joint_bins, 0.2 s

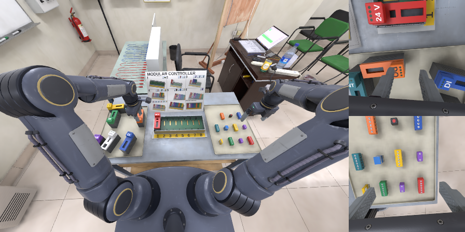R joints 24 18 -9 93 -16 59 -25, 400 -465 180, 0 0 -100, 0 -100 0, 110. L joints -17 30 -15 101 -16 52 94, 464 197 154, 0 0 -100, -99 17 0, 42. Torso joints 526. Base. Head -2 54. Camera 45 -4 730, 58 -2 -81, -4 -100 0

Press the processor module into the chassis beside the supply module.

128 128 128 128 128 128 128 255 145 110 124 143 122 122 97 98 128 128 128 128 128 128
